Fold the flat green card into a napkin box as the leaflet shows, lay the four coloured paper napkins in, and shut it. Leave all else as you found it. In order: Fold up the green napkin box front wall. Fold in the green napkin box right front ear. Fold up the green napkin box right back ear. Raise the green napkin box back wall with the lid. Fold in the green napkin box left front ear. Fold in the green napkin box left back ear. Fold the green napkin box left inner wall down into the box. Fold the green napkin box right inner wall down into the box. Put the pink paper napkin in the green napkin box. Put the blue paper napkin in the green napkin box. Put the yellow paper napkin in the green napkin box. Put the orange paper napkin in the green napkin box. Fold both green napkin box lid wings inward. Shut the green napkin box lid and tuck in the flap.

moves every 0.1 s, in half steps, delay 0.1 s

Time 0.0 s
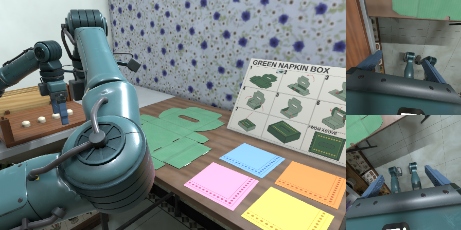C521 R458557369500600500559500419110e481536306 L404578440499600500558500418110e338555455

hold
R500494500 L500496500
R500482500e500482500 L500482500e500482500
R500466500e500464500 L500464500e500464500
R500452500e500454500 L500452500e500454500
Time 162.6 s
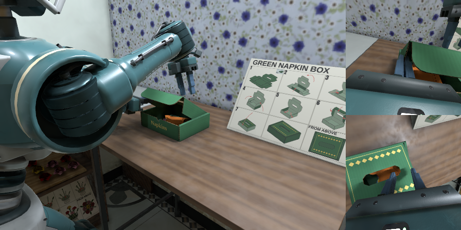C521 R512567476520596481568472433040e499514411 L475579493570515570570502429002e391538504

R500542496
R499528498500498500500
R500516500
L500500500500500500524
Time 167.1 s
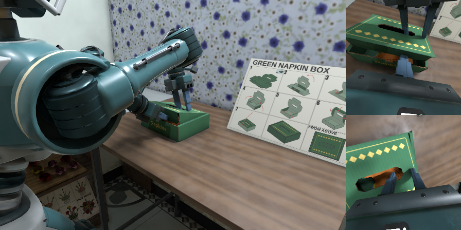C521 R508582471520596480567472431040e505518409 L491588461558557558570500429000e420536491

hold
L501500502
L497496499
L484484488
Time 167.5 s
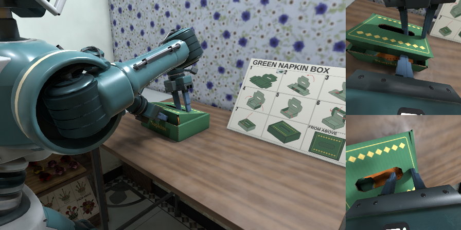C521 R508583471520596480567472431040e505518409 L491588461558557558570500429000e420537491

L466470480498500501500
R496514497501498502500 L444458498491500509500e466472525
R496522497e504498495 L430458526484500516500e432462542
R497526499e501508502 L424458544481500519500
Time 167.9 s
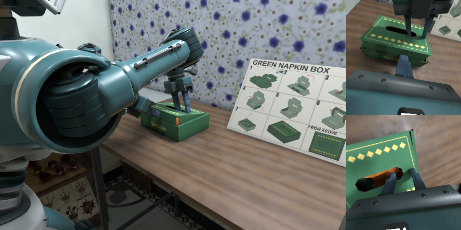C521 R508584471520596480567472432040e505518408 L482581460556562555570500429000e417534493

R500526500 L424460548480500522540
R501522502 L428460555480500522540
R503520501 L429462561479500520540
R503514501 L432466568477498521540
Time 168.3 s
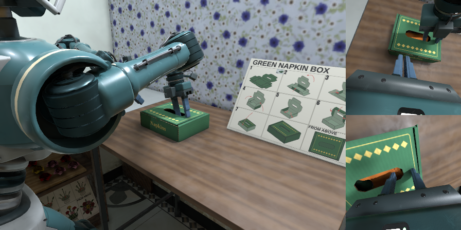C521 R508589471519596480567472432040e505520409 L466573471545577545570500429011e396527503

L438470570478500523540e391482509
L441472571480500522535e401484501
L442472570481500519500
L449476562483498518500
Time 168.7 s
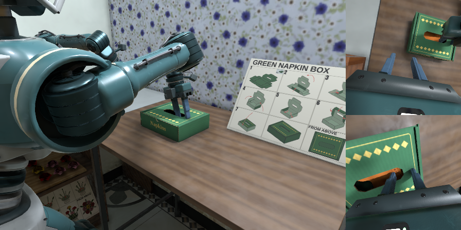C521 R508589471520596480567472432040e505520409 L452566486532589532570500429047e372524505

L462482548487500514500
L479490525493500508500
hold
L501500502
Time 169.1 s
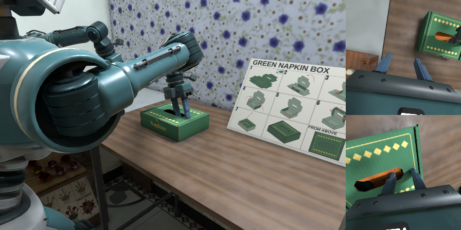C521 R508589471520596480567472432040e505520409 L445563494525594524570499429060e361524504

hold
R504504503
R505492504
R506474506
R505448504
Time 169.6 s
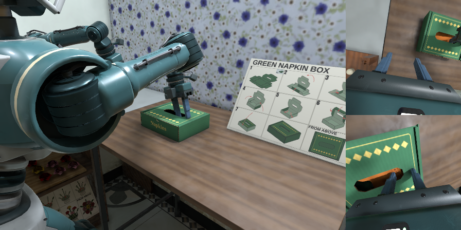C521 R508589471520596480567472432040e505520409 L445563494524594524570500429060e362523504

R503432496502500499520
R502434470507500501500
R504442441513500502500e555440425
R506454419516500505500e566442399
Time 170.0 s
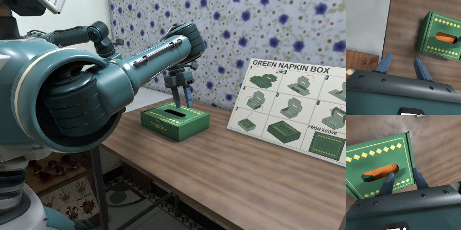C521 R509577469520596483568474431053e508513405 L445563494524594524570500429060e362523504

R502466408517498507500e565454385
R503470405519498506500e558466380
R503470405519500506500e548476379
R503470405519500506500
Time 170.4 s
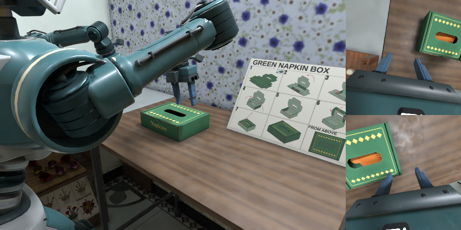C521 R510568450517598496569485429060e521503382 L445563494524594524570500429060e362524504

R504472407517498507500
R503476421515498506500
R501480438511500503500
R500490466505500502500
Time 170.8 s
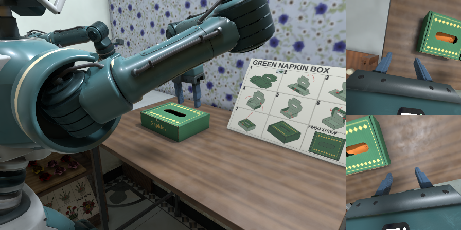C521 R511562431513599510570497429060e528502356 L445563494524594524570500429060e361524504

R501498488
hold
hold
hold
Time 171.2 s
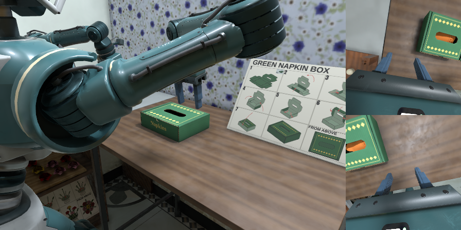C521 R511561427513598512570500429060e529502350 L445563494524594524570500429060e362524504

hold
hold
hold
hold
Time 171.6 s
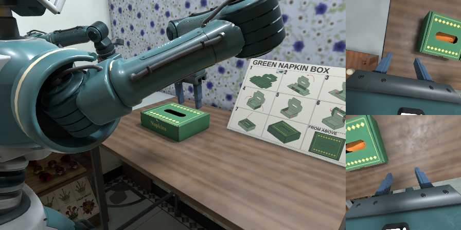C521 R511561427513598512570500429060e529502350 L445563494524594524570500429060e362523504

hold
hold
hold
hold
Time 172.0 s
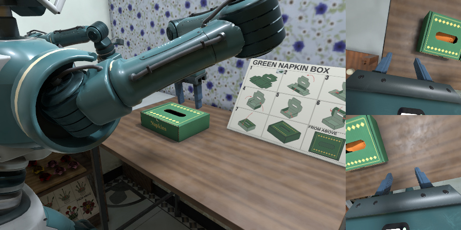C521 R511561427513598512570500429060e529502350 L445563494524594524570500429060e362523504

done
